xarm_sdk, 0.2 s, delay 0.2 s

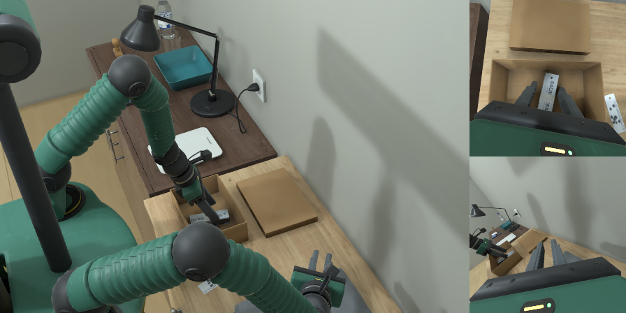R 581 -190 1064, 52 78 -34, 79 -59 -15, 18. L 454 222 900, 38 -7 -92, -19 -98 -1, 52. Camera 115 -1024 2193, 24 72 -65, 93 -37 -7
right.set_servo_cartesian([581.3, -189.9, 1063.8, -155.7, -67.9, 30.6])
right.set_gripper_position(140)
left.set_servo_cartesian([453.6, 222.4, 900.0, -179.7, -22.9, -11.4])
left.set_gripper_position(402)

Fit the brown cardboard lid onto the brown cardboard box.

right.set_servo_cartesian([607.6, -145.4, 1024.1, -161.1, -54.4, 22.3])
right.set_gripper_position(0)
left.set_servo_cartesian([484.6, 243.1, 954.8, -180.1, -22.9, -9.7])
